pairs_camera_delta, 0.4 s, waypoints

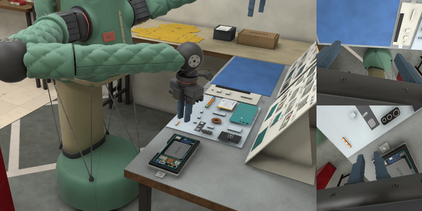R 85 37 1087, -4 89 46, 66 37 -65, 20. L 423 -407 1420, -3 89 46, -60 35 -72, 110. Camera 600, 3 -89 -46

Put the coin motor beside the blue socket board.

R: position x=+23 y=-44 z=+76 rotation rx=-1.1 ry=+26.1 rz=+13.7 | L: position x=+1 y=+1 z=+0
